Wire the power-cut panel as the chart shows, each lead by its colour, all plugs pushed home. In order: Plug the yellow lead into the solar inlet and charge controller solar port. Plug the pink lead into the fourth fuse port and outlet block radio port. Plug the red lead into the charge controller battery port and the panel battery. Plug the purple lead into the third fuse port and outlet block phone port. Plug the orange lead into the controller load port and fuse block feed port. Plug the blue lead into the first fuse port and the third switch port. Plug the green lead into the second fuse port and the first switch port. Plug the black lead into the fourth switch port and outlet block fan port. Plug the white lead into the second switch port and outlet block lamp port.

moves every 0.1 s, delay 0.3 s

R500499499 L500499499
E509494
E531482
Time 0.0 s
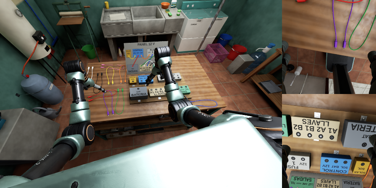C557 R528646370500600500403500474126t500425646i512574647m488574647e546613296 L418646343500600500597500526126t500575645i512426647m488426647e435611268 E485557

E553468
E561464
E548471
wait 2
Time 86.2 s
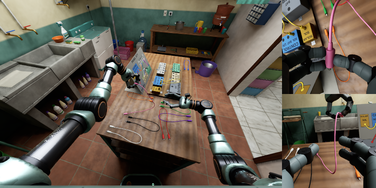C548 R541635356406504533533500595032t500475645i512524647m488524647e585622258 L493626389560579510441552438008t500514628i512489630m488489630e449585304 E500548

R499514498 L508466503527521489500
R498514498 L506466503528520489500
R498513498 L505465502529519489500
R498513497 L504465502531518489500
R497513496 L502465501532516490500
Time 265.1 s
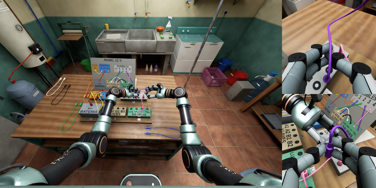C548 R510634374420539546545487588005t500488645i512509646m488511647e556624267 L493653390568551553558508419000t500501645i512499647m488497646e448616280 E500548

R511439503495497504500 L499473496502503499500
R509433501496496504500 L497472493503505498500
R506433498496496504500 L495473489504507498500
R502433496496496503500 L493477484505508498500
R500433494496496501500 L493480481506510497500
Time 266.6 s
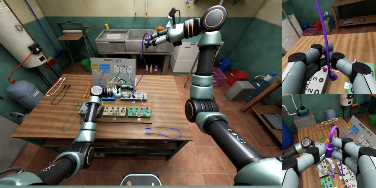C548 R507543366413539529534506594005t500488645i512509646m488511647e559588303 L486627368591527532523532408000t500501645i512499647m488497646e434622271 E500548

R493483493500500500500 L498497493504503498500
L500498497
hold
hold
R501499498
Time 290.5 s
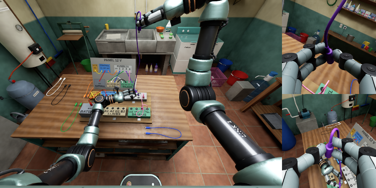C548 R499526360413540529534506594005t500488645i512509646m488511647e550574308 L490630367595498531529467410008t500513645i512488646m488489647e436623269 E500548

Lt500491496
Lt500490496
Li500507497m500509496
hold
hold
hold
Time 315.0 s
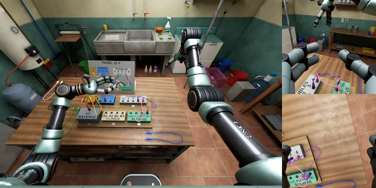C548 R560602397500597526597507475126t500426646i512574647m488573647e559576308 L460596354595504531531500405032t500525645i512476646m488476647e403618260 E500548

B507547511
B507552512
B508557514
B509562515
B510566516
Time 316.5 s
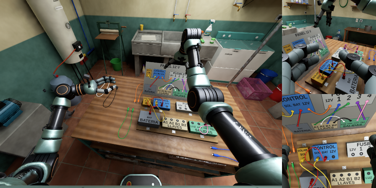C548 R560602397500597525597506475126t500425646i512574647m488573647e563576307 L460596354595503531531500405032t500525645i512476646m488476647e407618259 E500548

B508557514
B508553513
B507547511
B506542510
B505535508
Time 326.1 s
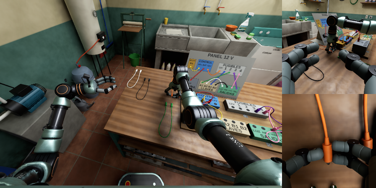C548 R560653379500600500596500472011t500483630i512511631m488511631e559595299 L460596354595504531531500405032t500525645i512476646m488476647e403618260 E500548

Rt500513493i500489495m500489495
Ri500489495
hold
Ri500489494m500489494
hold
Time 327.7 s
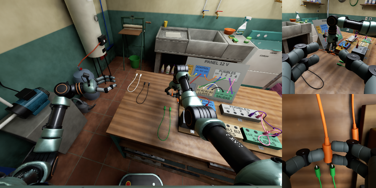C548 R560651379500600500596500472008t500485629i512510630m488510630e559595299 L460594354595504531531500405032t500525645i512476646m488476647e403618260 E500548

R500478498e500476502 L501479499e502479502
R500479498e500477502 L501480499e502480502
R500480499e500477502 L501480498e502480502
R500482499e500477502 L500482498e502480501
R501489498e500481501 L500489499e503485500
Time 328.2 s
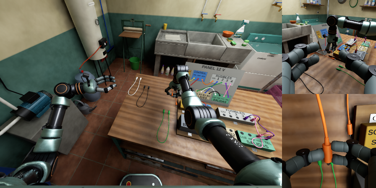C548 R560652379500600500596500472008t500485629i512510630m488510630e559596299 L460595354595504531531500405032t500525645i512476646m488476647e403619260 E500548

R501495498 L500495499
hold
hold
hold
hold
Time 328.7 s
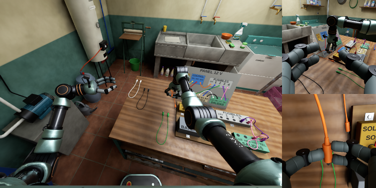C548 R560654379500600500596500472008t500485629i512510630m488510630e559595299 L460597354595504531531500405032t500525645i512476646m488476647e403618260 E500548

R499487499501493503500 L501500498
R497476501502485506500 L501503499
R495474502504476508500 L500505499
R493477502505469510500 L500506500
R493481502507466511500 L500506500
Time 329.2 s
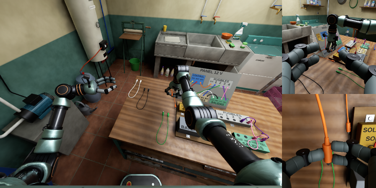C548 R560650379497600501598503478008t500485629i512510630m488510630e560595299 L460597354595503531531500405032t500525645i512476646m488476647e403618260 E500548

R494482502509466511500 L500506499
R494484501510466510500 L500507499
R493484502512466510500 L500506499
R494484502513466509500 L500506499
R494483501515467509500 L500506499
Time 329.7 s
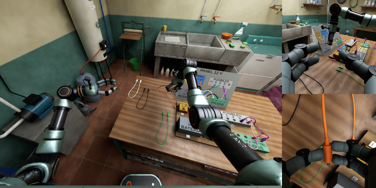C548 R556640381477597506591519536008t500485629i512510630m488510630e564594299 L460601354595504530531500405032t500525645i512476646m488476647e404619259 E500548

R494482501516467509500 L500507499
R495483501517468509500 L500507499
R495482500519469508500 L500507499
R496481500521469508500 L500506499
R496481499522471507500 L500506499
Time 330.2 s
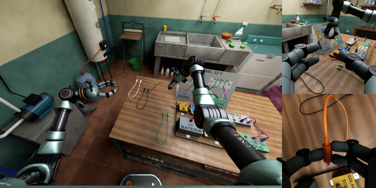C548 R551631383455589510544512589008t500485629i512510630m488510630e569594299 L460605354595503531531500405032t500525645i512476646m488476647e405620258 E500548

R497480500523472507500 L499507499
R497480499524472507500 L500507498
R497480499525473506500 L500506498
R498479498526474505500 L500507498
R498478498527476505500 L500507498
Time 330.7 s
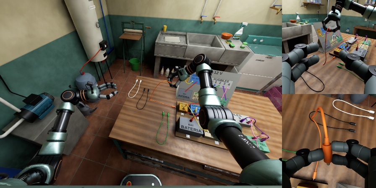C548 R549620384437576516493474596008t500485629i512510630m488510630e575594298 L459609355595503531531500405032t500525645i512476646m488476647e406621258 E500548

R499477498528476506500t500512494i500488493m500489493 L500507499
R500478497529477506500 L500506499
R501477497530478505500 L500506498
R502477496531480504500 L500507498
R501475496531481505500 L500507498
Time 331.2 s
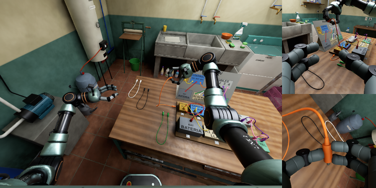C548 R548610384424562518462434565008t500485629i512510630m488510630e578593297 L459613355595503531531500405032t500525645i512476646m488476647e407621257 E500548

R501475495532482505500 L500506498
R503474495533483504500 L500506498
R504474494534485504500 L500507498
R505474494535486505500 L500507498
R505475494535486505500 L501507498
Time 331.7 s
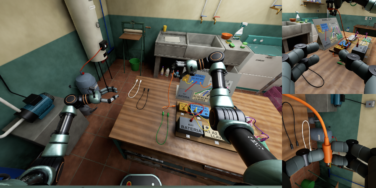C548 R548597383413545520455411503008t500485629i512510630m488510630e583593295 L459617354595503531531500405032t500525645i512476646m488476647e408622257 E500548

R506473494536488504500 L501507498
R507473493536491504500 L500507497
R507474492536492504500 L500506497
R507474491535493504500 L500506497
R506479493528494503500 L500505498
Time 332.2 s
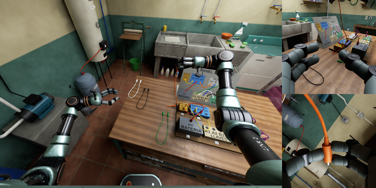C548 R551582380405522521469431434008t500485629i512510630m488510630e589592293 L459622354595504531531500405032t500525645i512476646m488476647e409623256 E500548

R504483495520496503500 L500503498
R502480497510498502500 L500501499
R500475498
R499474498
R499476498
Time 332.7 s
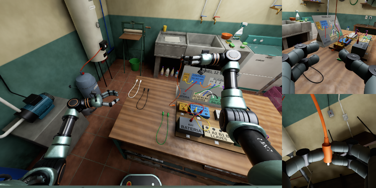C548 R554571377402509519479466408008t500485629i512510630m488510630e591591293 L460625353595504531531500405032t500525645i512476646m488476647e410623255 E500548

R500478498
R500478498
R500478499
R500478499
R499478498
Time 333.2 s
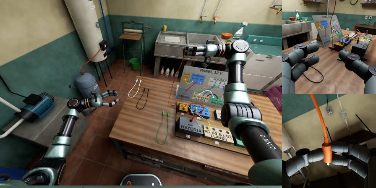C548 R554559377402509519479466408008t500485629i512510630m488510630e592587295 L460625353595504531531500405032t500525645i512476646m488476647e410623255 E500548

R496478497
R482475494
R466470491
R457468490
R455468489
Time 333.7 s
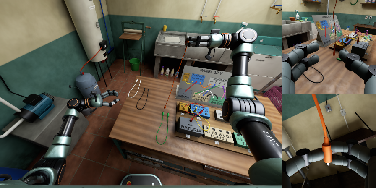C548 R552548377402509519479466408008t500485629i512510630m488510630e591581298 L460625353595504531531500405032t500525645i512476646m488476647e410623255 E500548

R456470489
R458469489
R459469489
R458469489
R458469490
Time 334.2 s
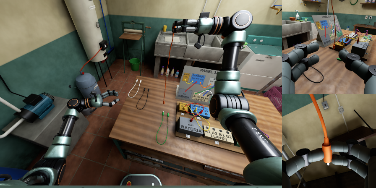C548 R528531372402509519479466408008t500485629i512510630m488510630e578580303 L460625353595504531531500405032t500525645i512476646m488476647e410623255 E500548

R457469489
R457469489
R458469489
R458469489
R461471490
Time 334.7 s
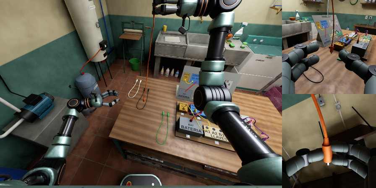C548 R505515367402509519479466408008t500485629i512510630m488510630e561573308 L460625353595504531531500405032t500525645i512476646m488476647e410623255 E500548

R476482493
R493493496
hold
hold
hold
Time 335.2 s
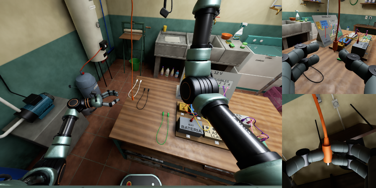C548 R489504364402509519479466408008t500485629i512510630m488510630e550565310 L460625353595503531531500405032t500525645i512476646m488476647e411623256 E500548

hold
hold
hold
R501499498
hold
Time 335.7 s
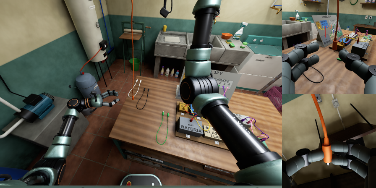C548 R489504364402509519479466408008t500485629i512510630m488510630e549565310 L460625353595504531531500405032t500525645i512476646m488476647e410623255 E500548

hold
hold
hold
hold
hold
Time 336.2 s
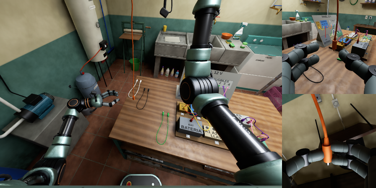C548 R489504364402509519479466408008t500485629i512510630m488510630e549565310 L460625353595504531531500405032t500525645i512476646m488476647e410623255 E500548

hold
hold
hold
L513498497498502506500
L527499497495504513500
L539499501494502518500
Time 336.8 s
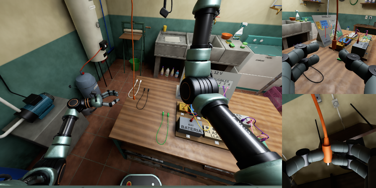C548 R489504364402509519479466408008t500485629i512510630m488510630e549565310 L460625353595504531531500405032t500525645i512476646m488476647e410623255 E500548

L544501505494499520500
L537501507496498515500
L524503506498498507500
L512502503
hold
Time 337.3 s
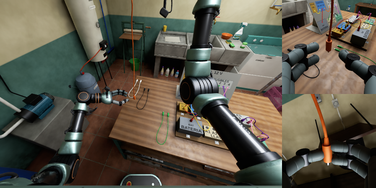C548 R489504364402509519479466408008t500485629i512510630m488510630e549565310 L477626355591532527529499404032t500525645i512476646m488476647e424626261 E500548

hold
L500499498
hold
hold
hold
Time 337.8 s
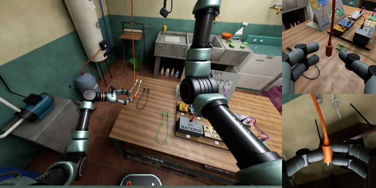C548 R489504364402509519479466408008t500485629i512510630m488510630e549565310 L481627356590534528530499405032t500525645i512476646m488476647e428626262 E500548

hold
hold
hold
hold
L511503503500500501500t500498500i500502500m500502500
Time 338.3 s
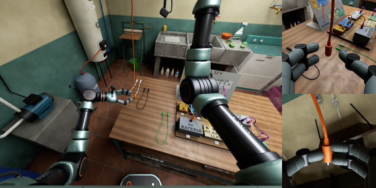C548 R489504364402509519479466408008t500485629i512510630m488510630e549565310 L481627356590534528530499405032t500525645i512476646m488476647e428626261 E500548

L521506507500500502500i500501500
L518503506t500497500i500502500m500503500
Lt500496500i500504500m500505500
Lt500496500
Lt500496500i500504500m500505500
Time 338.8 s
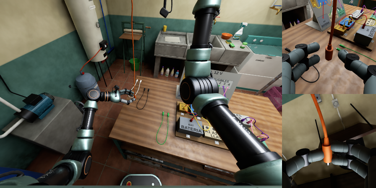C548 R489504364402509519479466408008t500485629i512510630m488510630e549565310 L486629358589535528530500405029t500523645i512477646m488477646e433626263 E500548

L499499498t500496500i500504500m500505500
Lt500496500i500504500m500505500
Lt500496500i500504500m500505500
Lt500496500i500504500m500505500
Lt500496500i500504500m500505500
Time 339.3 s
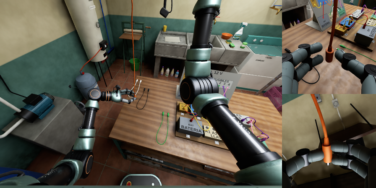C548 R489504364402509519479466408008t500485629i512510630m488510630e549565310 L486629358589535528530500405017t500517645i512482646m488485647e434626264 E500548

Lt500496500i500504500m500505500
Lt500496500i500504500m500505500
Lt500496500i500504500m500505500
Lt500496500i500504500m500505500
Lt500496500i500504500
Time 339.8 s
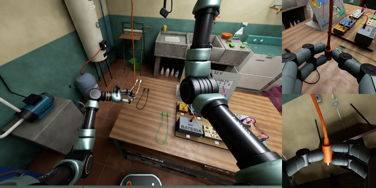C548 R489504364402509519479466408008t500485629i512510630m488510630e549565310 L486629358589535528530500405005t500511645i512488646m488491647e434626263 E500548

Lt500496500i500504500
Li500504500
Li500501499m500502499
Lt500495498i500504499m500505498
Lt500491495i500506497m500508496
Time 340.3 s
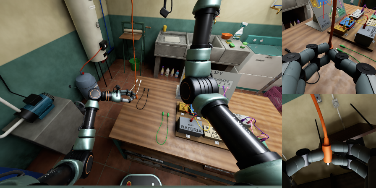C548 R489504364402509519479466408008t500485629i512510630m488510630e549565310 L486629358589535528530500405000t500506645i512493646m488495647e434626263 E500548

Lt500490495i500507497m500509496
hold
hold
Lm500507497
hold
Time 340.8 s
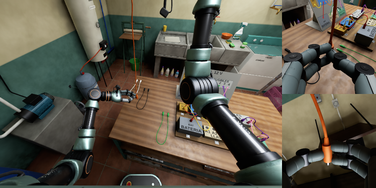C548 R489504364402509519479466408008t500485629i512510630m488510630e549565310 L486629358589535528530500405000t500504644i512496645m488497646e434626263 E500548

Li500505498
Rt500513493m500490495
hold
Lt500499498i500499499m500500498
Lt500512501i500488501m500488500
Lt500520501i500481501m500480500
Lt500520502i500482502m500481501
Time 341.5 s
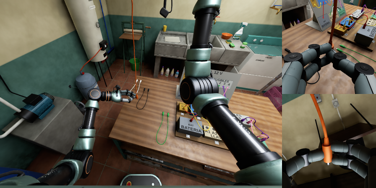C548 R489504364402509519479466408008t500485629i512510630m488510630e549565310 L486629358589535528530500405000t500504644i512496645m488497646e434626263 E500548

hold
hold
hold
hold
hold
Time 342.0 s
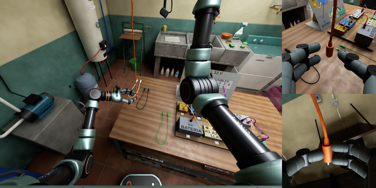C548 R489504364402509519479466408008t500485629i512510630m488510630e549565310 L486629358589535528530500405030t500524646i512477647m488478646e434626263 E500548

L498499498
L485495495501501499500
L470492490502501496500
L455492487504502488500
L447493485506502480500
L451495491506500480500
L464497497505497484500
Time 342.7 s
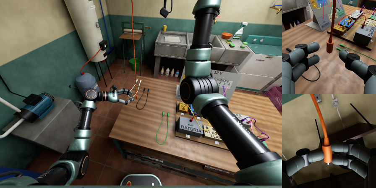C548 R489504364402508519479466408008t500485629i512510630m488510630e549565310 L478627355591531528529501404032t500525646i512476647m488476646e422625260 E500548

L481499500503497490500
hold
hold
hold
hold
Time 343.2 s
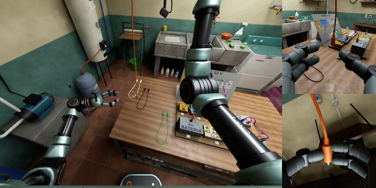C548 R489504364402509519479466408008t500485629i512510630m488510630e550565310 L460625353595504530530500405032t500525646i512476647m488476646e410623256 E500548

L515499499498502506500
L532500499496503512500
L549501504495501516500
L556502509495499519500
L546501510497498514500
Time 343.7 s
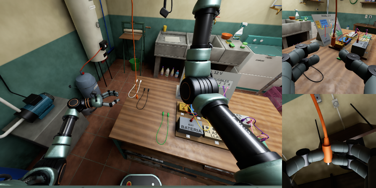C548 R489504364402509519479466408008t500485629i512510630m488510630e550565310 L462625353595507529529500404032t500525646i512476647m488476646e412623256 E500548

L531502508498498507500
L514502503499499503500
L503500500
hold
hold
